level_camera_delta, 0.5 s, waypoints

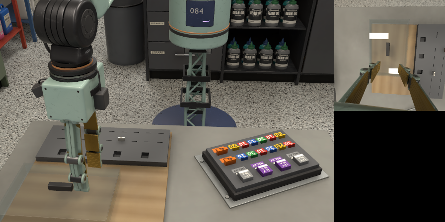R -180 562 618, 0 100 -5, 18 5 98, 71. Base. Camera 659, 0 55 84, 100 0 0

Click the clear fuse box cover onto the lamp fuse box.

R466499498492586494501 B500500500
